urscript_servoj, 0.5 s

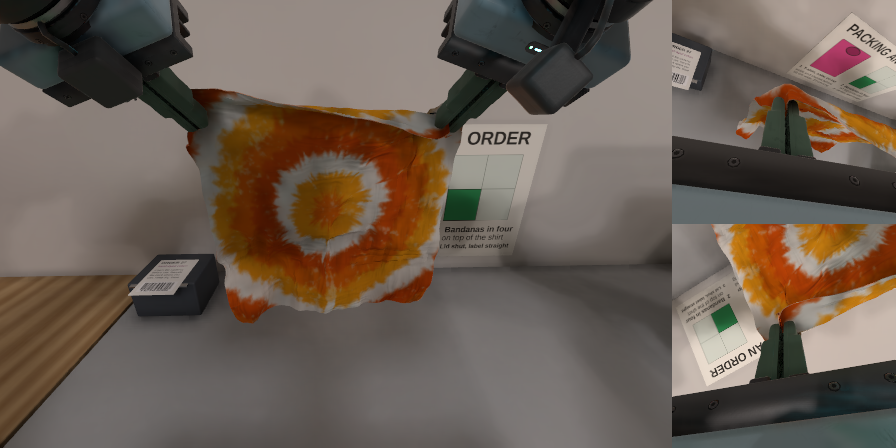R joints 155 34 -72 101 -102 88 -104, 573 -117 368, 77 20 -61, -1 95 31, 2. L joints 152 38 -67 102 78 -90 73, 575 147 368, 76 -21 -61, -1 -95 32, 2. Torso joints 257. Base. Head 0 24. Camera 251 0 391, 91 0 -41, 0 -100 0
servoj([2.7111, 0.6010, -1.2535, 1.7656, -1.7739, 1.5337, -1.8075]) # right
rq_move(249) # right
servoj([2.6457, 0.6640, -1.1675, 1.7825, 1.3567, -1.5637, 1.2700]) # left
rq_move(251) # left
set_torso([0.257])
set_base([0.000, 0.000, 0.0000])
set_head([0.0002, 0.4178])

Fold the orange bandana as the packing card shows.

servoj([2.7110, 0.6009, -1.2550, 1.7651, -1.7749, 1.5358, -1.8082]) # right
rq_move(248) # right
servoj([2.6444, 0.6657, -1.1677, 1.7828, 1.3557, -1.5638, 1.2713]) # left
rq_move(252) # left
set_head([0.0002, 0.4194])
